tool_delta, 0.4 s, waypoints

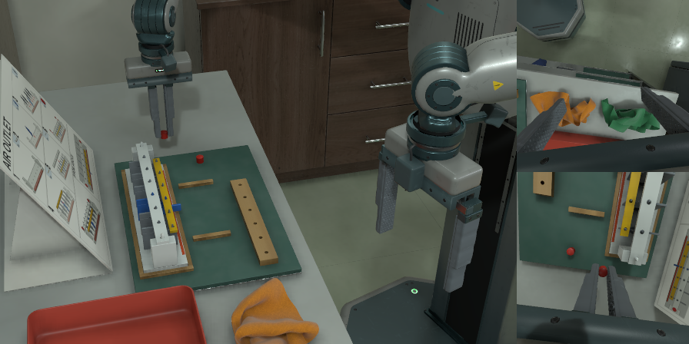R -204 857 1396, 0 100 -1, -97 0 -24, 15. L 211 679 794, 0 100 0, 52 0 -86, 128. Base. Camera 958, 0 57 82, 100 0 0

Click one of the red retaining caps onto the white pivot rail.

R529550477500499500485 L500500500 B500500500
